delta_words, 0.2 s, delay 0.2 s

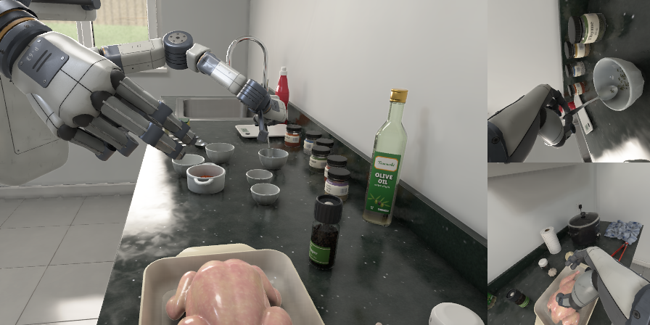R -78 103 362, 64 66 40, 52 1 -85, 59, tips 14 10 124, 24 83 126, 7 83 125, -10 40 66, -21 39 59. L 73 275 1087, -28 56 78, -94 1 -34, 0, tips 17 -38 106, 19 -56 107, 6 -44 67, -10 -42 59, -22 -41 54. Camera 388, 1 35 94, 100 -3 0

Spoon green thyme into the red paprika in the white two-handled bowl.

R right 0 close 1t500500500i500500500m500501500r500500500l501500500 L left 13 down 3 near 8 tipnear 1 ccw 7t500497498i500503499m500500500l500500500
